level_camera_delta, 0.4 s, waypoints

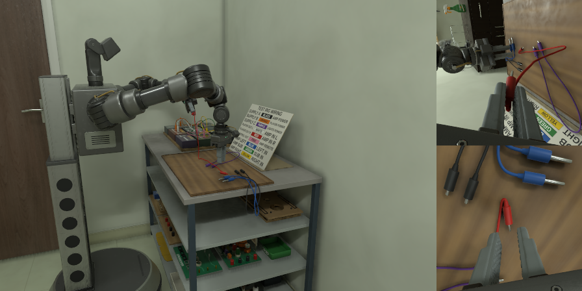R 12 424 1358, 0 100 0, -51 0 -86, 21. L -137 257 1685, 30 44 -85, 12 86 49, 11. Base. Camera 501, 0 26 97, 100 0 0

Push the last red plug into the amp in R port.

R497530504499509499500 L501500500500500500490 B500500500
